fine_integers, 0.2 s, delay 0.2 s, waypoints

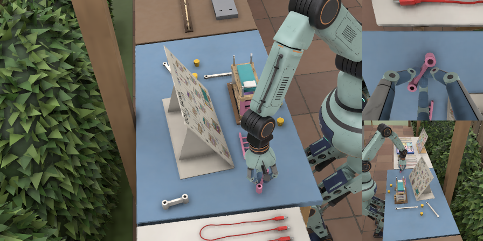R 332 251 43, -7 4 -100, 87 -49 -8, 4, tips 0 -13 146, 6 6 144, -6 6 145. Base. Camera 548 1048 1164, 1 -70 -71, -99 8 -10
33201,25085,4305,-26524,-15431,576,398,0,-1308,14627,646,587,14436,-583,571,14460,0,0,0

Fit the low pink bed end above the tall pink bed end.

31845,17866,8878,-28157,-12082,378,0,0,9,13901,-55,-414,13835,212,-636,13760,-28,-1,0
